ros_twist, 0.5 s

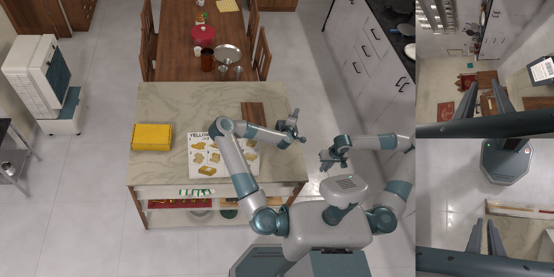R 442 -175 205, 2 1 -100, 2 100 1, 12. L 701 -31 362, 86 -46 -23, -26 0 -96, 36. Base. Camera -364 509 1637, 57 -3 -82, -1 -100 3

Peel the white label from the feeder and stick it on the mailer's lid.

right_twist: {linear: {x: 0.001, y: 0.002, z: 0.000}, angular: {x: 0.00, y: 0.00, z: 0.00}}
right_gripper: {position: 0.012}
left_twist: {linear: {x: 0.000, y: 0.002, z: 0.000}, angular: {x: 0.00, y: 0.00, z: 0.00}}
left_gripper: {position: 0.036}
cmd_vel: {linear: {x: -0.003, y: -0.031}, angular: {z: -0.001}}
